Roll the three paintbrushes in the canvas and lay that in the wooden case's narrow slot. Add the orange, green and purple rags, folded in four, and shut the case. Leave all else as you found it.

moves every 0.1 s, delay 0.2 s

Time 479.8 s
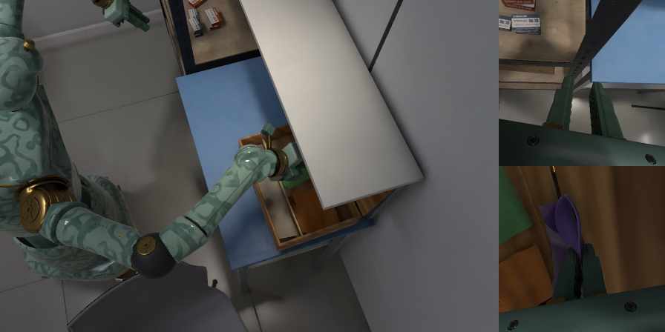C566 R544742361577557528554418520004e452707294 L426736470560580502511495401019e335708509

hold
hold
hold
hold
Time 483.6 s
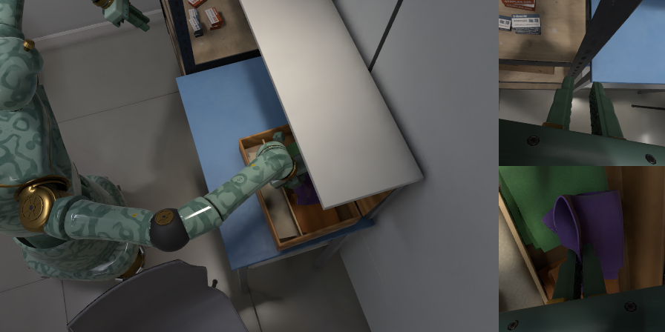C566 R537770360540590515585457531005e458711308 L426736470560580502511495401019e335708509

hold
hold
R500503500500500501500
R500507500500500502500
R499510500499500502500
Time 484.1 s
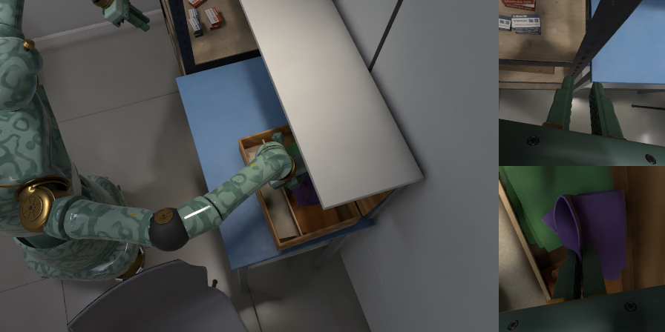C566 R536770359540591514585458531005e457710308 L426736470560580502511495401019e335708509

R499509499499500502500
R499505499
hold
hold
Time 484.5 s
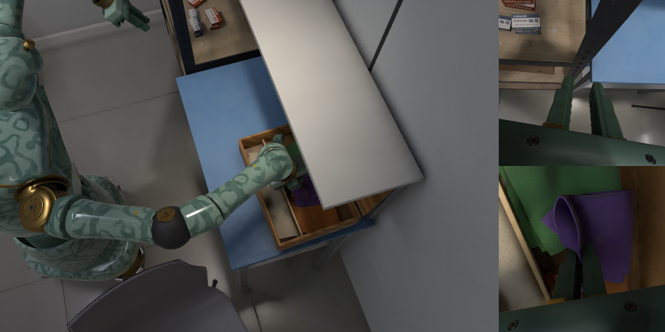C566 R536774360537592513586460532005e458712310 L426736470560580502511495401019e335708509

hold
hold
R500500500500500500511
R499499500
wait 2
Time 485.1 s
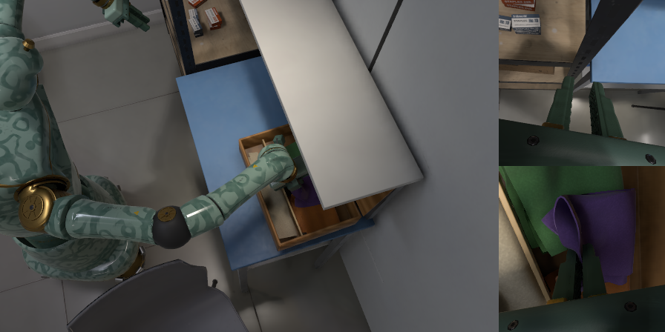C566 R536774359537592513586461532005e458713310 L426736470560580502511495401019e335708509

R499499499500500500510
hold
hold
hold
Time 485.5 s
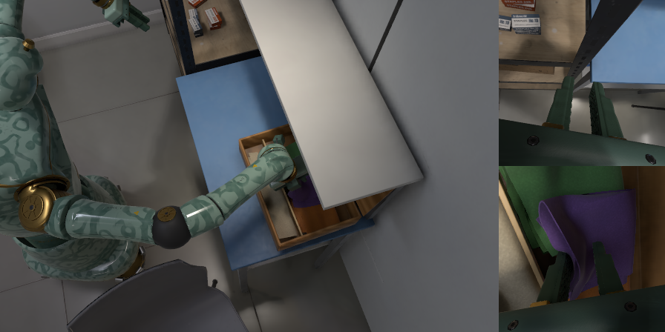C566 R536774359537592513586461532026e458713310 L426736470560580502511495401019e335708509

R498495500
R495490499
R493485498
R493484497500500499500
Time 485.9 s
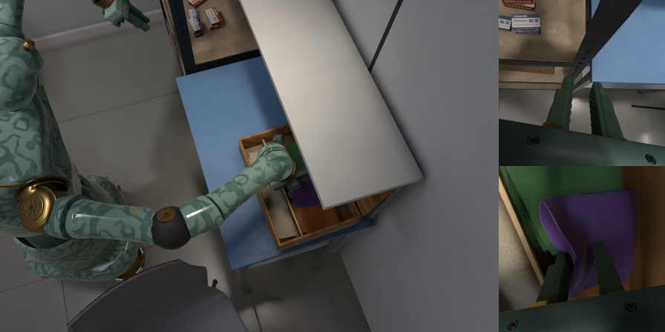C566 R535773359537592513586461532026e458712309 L426736470560580502511495401019e335708509

R493484497
R493484497
R489482499501500498505
R482480501503500494500
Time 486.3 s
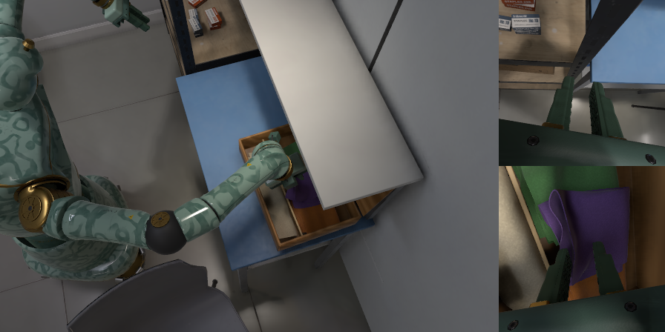C566 R533767358538592513586460532026e457709306 L426736470560580502511495401019e335708509

R476478502504500492508
R474478502503500491500 L499499499
R475477503503500491505e489498475
R475477503504500491500
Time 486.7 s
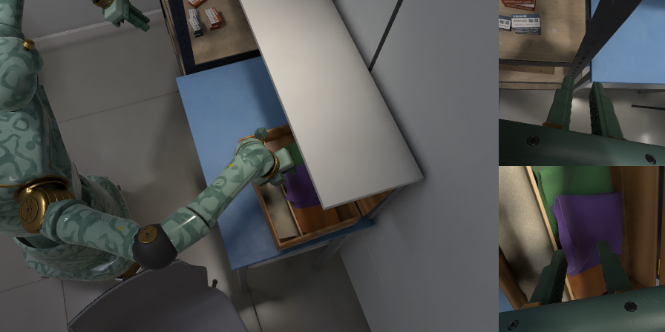C566 R525759359546587517582451530035e453704298 L426736470560580502511495401019e335708509

R481482502503500493500
R490491501
hold
hold
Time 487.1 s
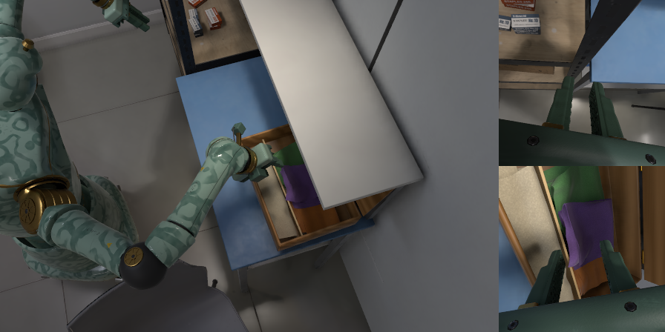C566 R516751360556581520576441528040e448703288 L426736470560580502511495401019e335708509

hold
hold
R493494505501499498504 L487507507500500501510
R487490511503497495508 L474514514500500502521
R484486514503496493500 L467517518500500502500
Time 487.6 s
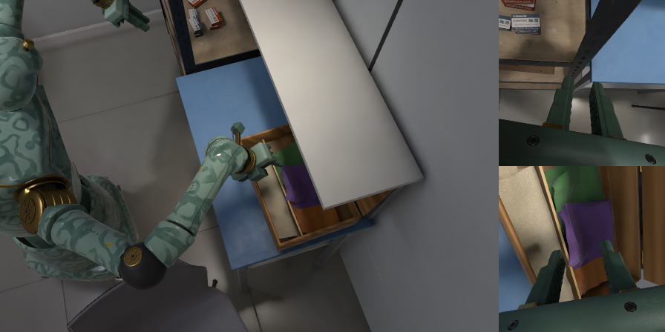C566 R516751360555581520576441528040e448703288 L426736470560580502511495401019e335708509

R484486514503496493505 L468517517500500502510
R485488514503497494500 L470518516500500503500
R485488514504497494504 L470518517499500503510
R485487514503496494500 L472521517499499504500
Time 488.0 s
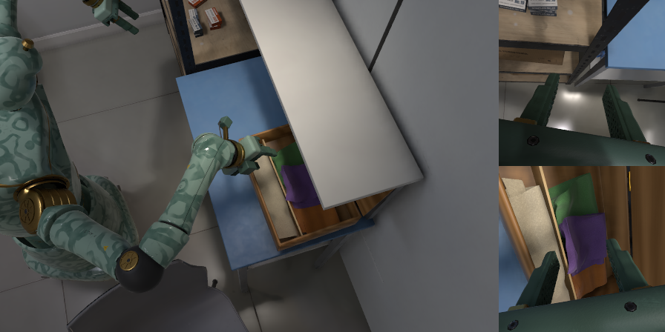C566 R510746365561575526569434529053e446702286 L414743476558581502511495401050e321715510

R484487514503496493504 L475525518500499504510
R485488514503496493500 L478526518500498504500
R485488513503496494505 L479526518500498504510
R484487513503496494500 L478526518500498504500
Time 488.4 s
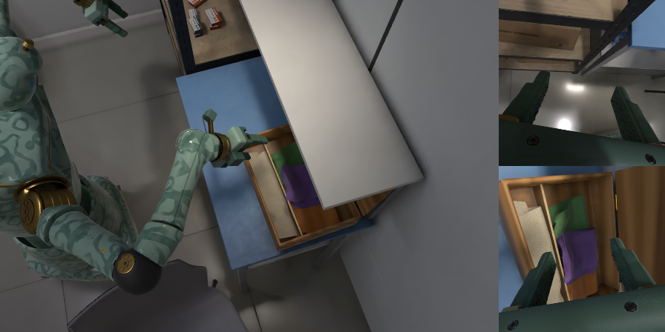C566 R504741371566568532561426529061e445702285 L403752484554584502512495401070e308723508

R485488513503497494500e498494500 L478526518500498504510
R491492509502498496500 L478526518500498504500
R497497503 L479524517500498503500
L487515510
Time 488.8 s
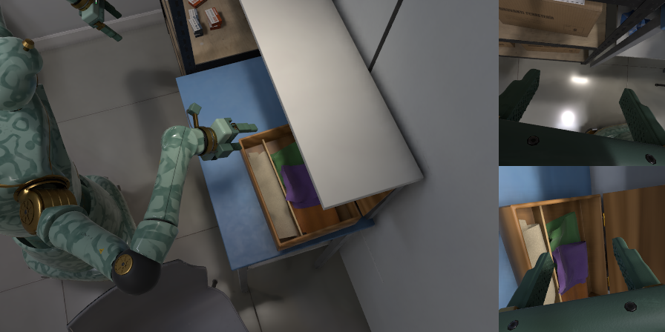C566 R498737377570560538553420529066e445700285 L394763492549587503515495401090e298729504

L495506503
hold
L500499500
hold
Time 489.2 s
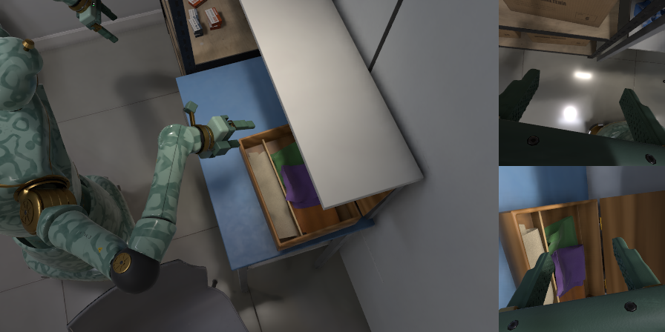C566 R497736378571559539551419529066e445700286 L389770496547588504516496401090e292731501

R498500501
R496501504501498502500
R492503508502496503500
R489504512502495505500e501497504
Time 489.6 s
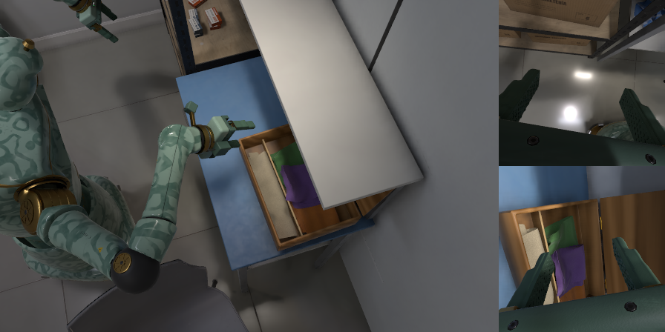C566 R497736378571559539551419529066e445700286 L389770496547588504517496401090e292731501

R484506517503493507500e501495505 Le501503500
R480506521504491509500e501495506 L499500500
R475508524505490510500e502496508
R471506527507489512500e502496507
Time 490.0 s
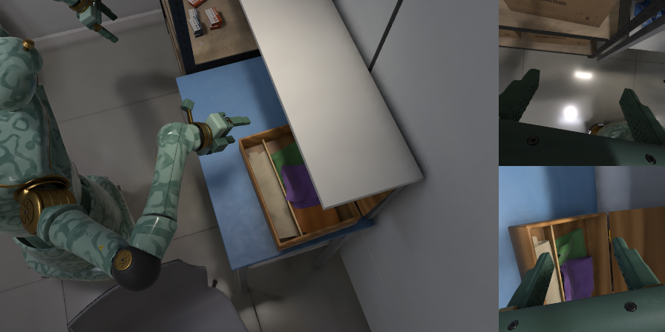C566 R493738383563562546555422530066e445699287 L389770496547588504517496401090e292731501

R466505530509488514500e503497509
R463502533510488516500e503495509
R460498535512488518500e503494512
R458493536514489519500e503494513
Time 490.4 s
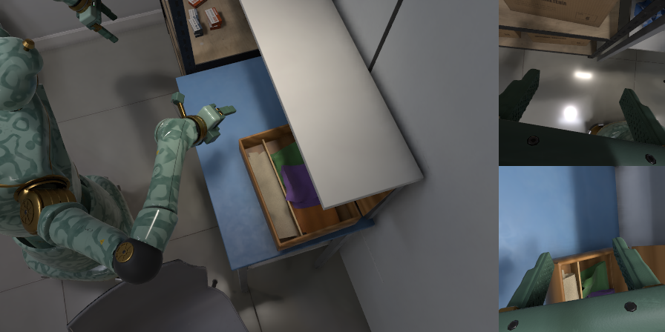C566 R482741394545566560563429532066e446697290 L389770496547588504517496401090e292732501

R458488535517490520500e503496512
R459482535518492521500e503495513
R463477535519495522500e504496516
R468471535521497523500e504496517
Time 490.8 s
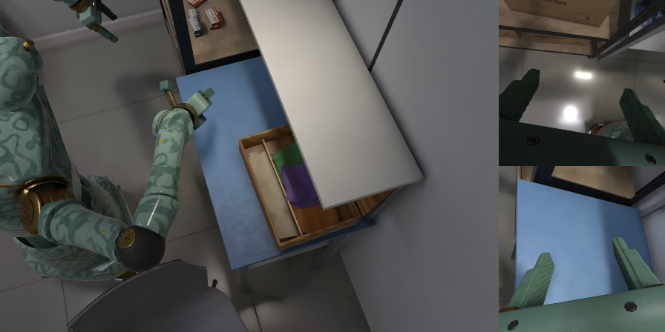C566 R465739409517561578575441530066e448695296 L389770496547588504517496401090e292732501

R476468532522500524500e503496516
R485465530522504524500
R495465528522508523500
R505466525521512522500e503497519
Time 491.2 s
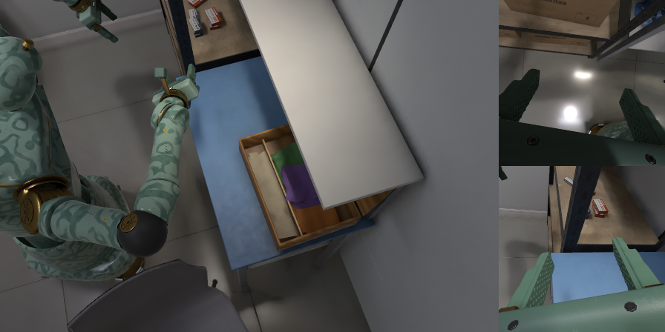C566 R452728424497538592590461519066e449692303 L389770496547588504517496401090e292732501

R515470521520516521500e502496519
R525476516517519520500e501495518
R532484510515522519500e501497520
R536491505513524517500
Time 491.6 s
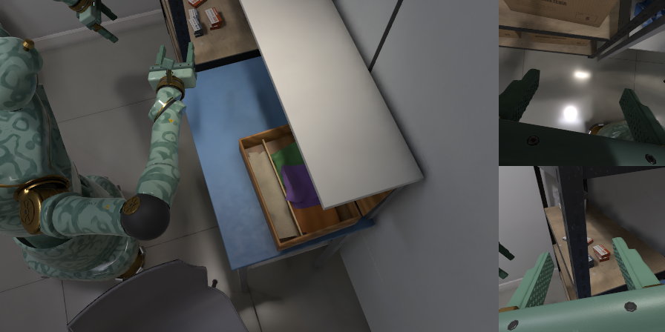C566 R454714434505509599599489496066e450690310 L389770496547588504517496401090e292732501

R538500499509526515500
R540507493506528513500
R538513487503529511500
R535518483500529510500
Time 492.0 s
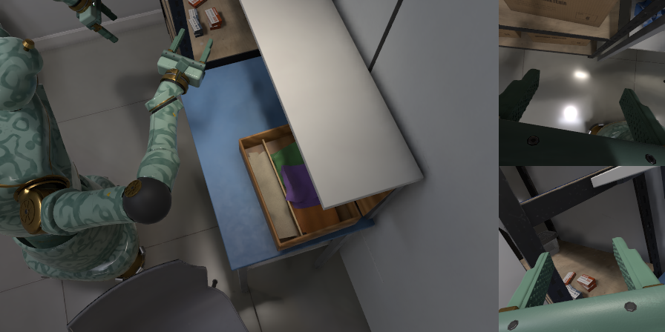C566 R469711437537496593592517464066e450688318 L389770496547588504517496401090e292732501

R530522479496528508500
R525523476494527507500e499499517
R520523473492525506500
R515523472491523505500
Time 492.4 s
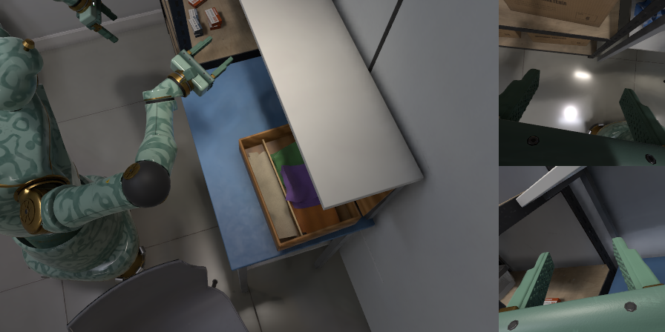C566 R483718430571503571567529432066e449687326 L389770496547588504517496401090e292732501

R510521472490521503500
R506519474489519502500e498499513
R503517476489517502500e499501513
R501514477489515502500e499501511
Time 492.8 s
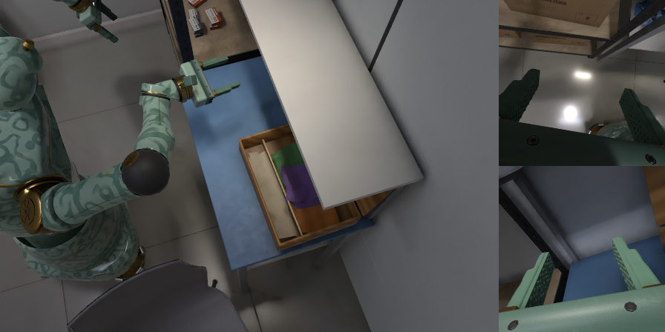C566 R490727419589516543539523411066e449686331 L389770496547588504517496401090e292732501

R499510480490512502500e498499508
R499508483491510502500e498500508
R499506487493508501500e498499507
R498504490494506500500e498498505
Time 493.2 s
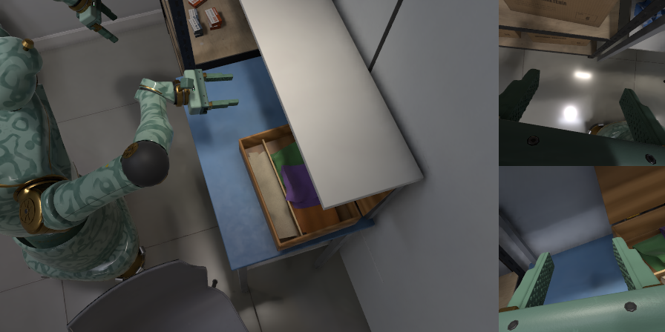C566 R491733409595523520519509402066e448686336 L389770496547588504517496401090e292732501

R498503493496504500500e499499503
hold
R500500499499501500500
R499499499
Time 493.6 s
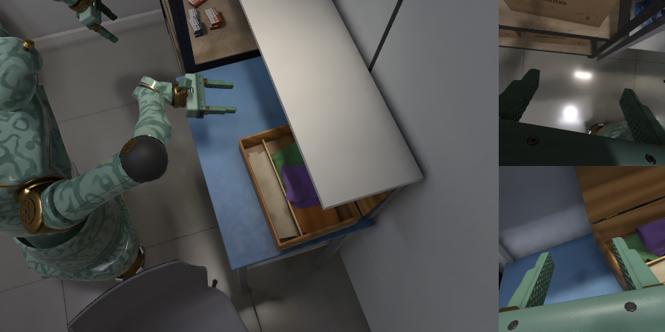C566 R490735405596526510510501400066e448686338 L389770496547588504517496401090e292732501

hold
hold
hold
B503500499
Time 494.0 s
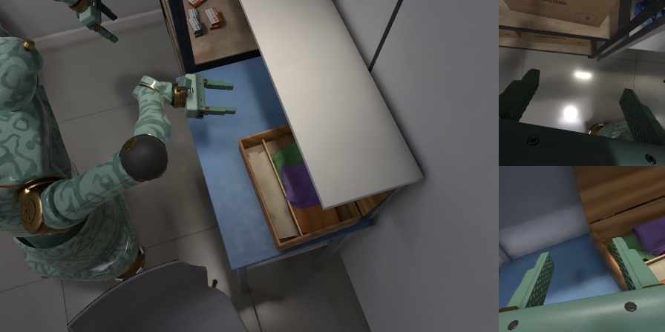C566 R490736405596526508509500400066e447686338 L389770496547588504517496401090e292732501

B507500498
B512500496
B515500495
B518499494
B520499494
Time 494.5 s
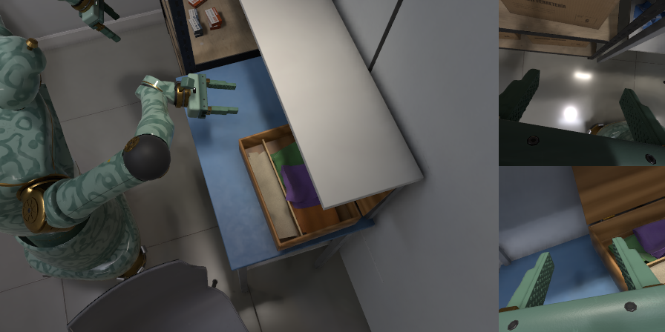C566 R493736405596526508508500400066e450686339 L392770497547588504516496401090e295732503

B522499493
B522500493
B521500493
B519500494
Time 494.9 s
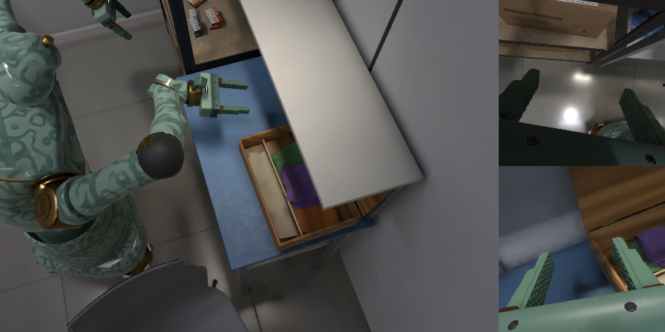C566 R501736405596526506506500400066e457686340 L402770499547588503514496401090e305732506

B516499495
B512499496
B508500497
hold
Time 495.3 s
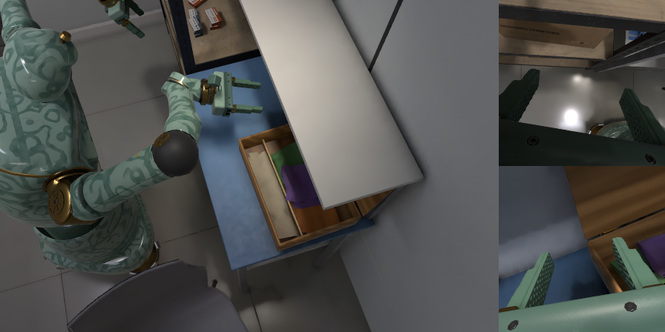C566 R509736405596526504505500400066e463686341 L411770501547588502512496401090e315732510

hold
hold
hold
hold
